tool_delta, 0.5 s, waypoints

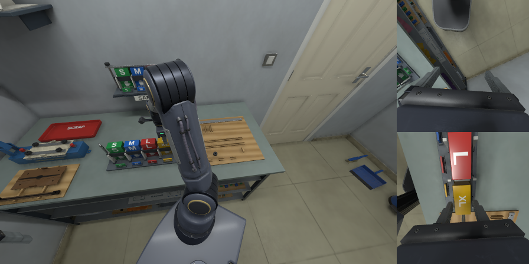R -183 582 460, -1 100 0, -18 0 98, 48. L -469 435 -39, 0 100 0, -45 0 -89, 110. Base. Head -63 49. Camera 737, 0 75 66, 100 0 0

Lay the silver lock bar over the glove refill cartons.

R410503467503506444493 L501500500500500500500 B500500500 E501500
